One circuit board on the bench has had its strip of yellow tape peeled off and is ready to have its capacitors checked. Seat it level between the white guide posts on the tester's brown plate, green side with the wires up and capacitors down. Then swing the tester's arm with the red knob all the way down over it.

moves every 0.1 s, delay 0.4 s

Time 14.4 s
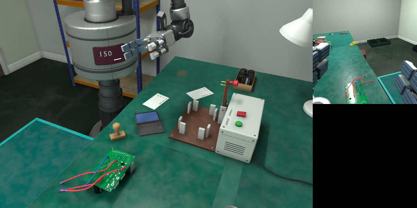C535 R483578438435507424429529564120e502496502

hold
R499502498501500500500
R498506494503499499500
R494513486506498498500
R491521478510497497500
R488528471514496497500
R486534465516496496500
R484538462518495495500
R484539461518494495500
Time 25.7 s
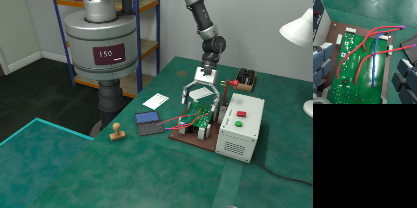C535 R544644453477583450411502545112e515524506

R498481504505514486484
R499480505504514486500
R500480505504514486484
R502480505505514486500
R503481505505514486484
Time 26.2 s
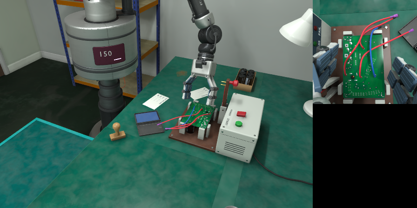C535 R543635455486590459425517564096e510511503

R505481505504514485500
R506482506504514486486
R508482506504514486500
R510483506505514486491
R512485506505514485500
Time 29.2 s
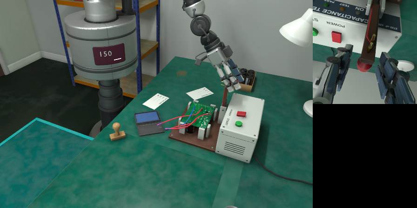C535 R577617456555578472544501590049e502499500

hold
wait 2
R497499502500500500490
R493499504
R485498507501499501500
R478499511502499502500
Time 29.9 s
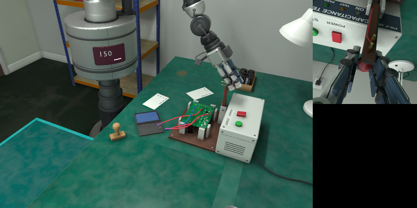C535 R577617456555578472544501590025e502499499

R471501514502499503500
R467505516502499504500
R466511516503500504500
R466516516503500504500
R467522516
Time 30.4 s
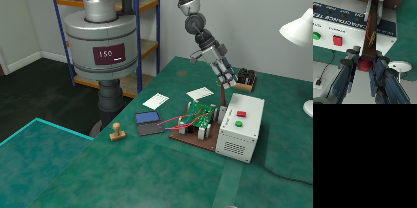C535 R572616458556578472543501590025e500496500

R470526515503499504500
R474529513502500504500
R477531511
R481532509501500503500
R484532508
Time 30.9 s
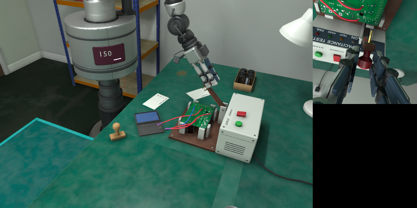C535 R555621466554581475542500591026e497492499

R489526505501500502500
R492520504501500502500
R494514503
R495510502
hold
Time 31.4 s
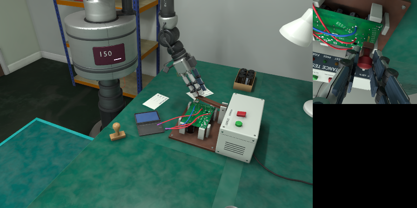C535 R545636471551583476542500591025e500500495

hold
R497503502501500502531
hold
hold
hold
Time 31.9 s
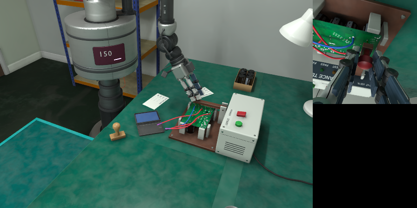C535 R544641472550583477542500591025e502506494

hold
hold
hold
hold
R500499500
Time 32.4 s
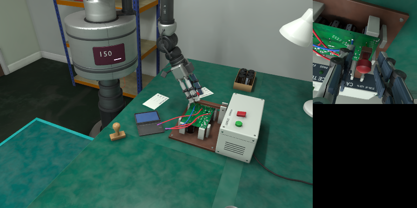C535 R543641472549584477542500591049e502506494

R499494500
R497487501500500499500
R495474502
R494463502499501498500
R493457503498501498500
R493458503498501497500
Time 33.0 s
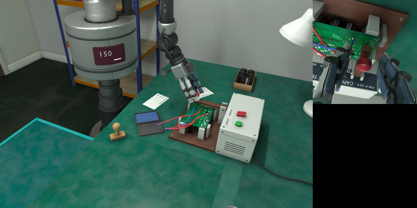C535 R543640472549584477542500591056e502505494

R495467503
R497479501499500499500
R499491501
R500497500
hold
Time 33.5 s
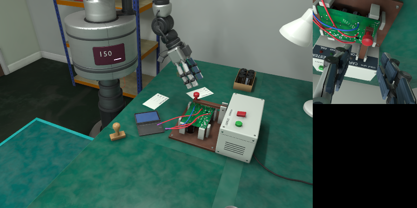C535 R539622473552582475543500590056e495490498

hold
hold
hold
hold
hold
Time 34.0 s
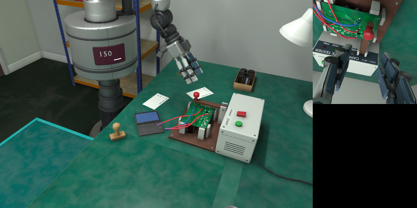C535 R539618474552581474543501590056e492485500

hold
hold
hold
hold
hold
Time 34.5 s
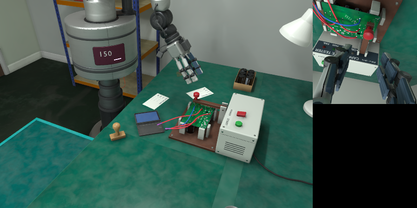C535 R539618474552581474543501590056e492485500

done
